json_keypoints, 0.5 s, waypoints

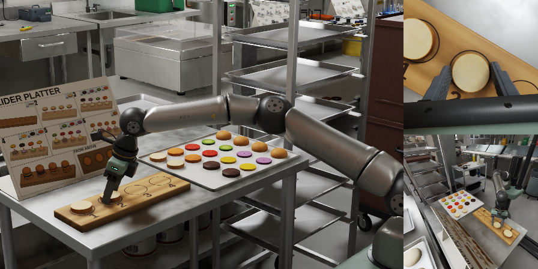R 710 371 37, 28 20 -94, 59 -81 0, 57. Camera -555 1243 725, 68 -66 -32, -69 -72 0
{"arm": {"points": [677.3, 346.9, 150.0, 687.8, 402.3, 37.2, 733.1, 339.8, 37.2]}}

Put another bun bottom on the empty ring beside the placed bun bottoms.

{"arm": {"points": [678.0, 343.5, 166.0, 686.1, 402.6, 53.3, 736.4, 332.3, 53.2]}}
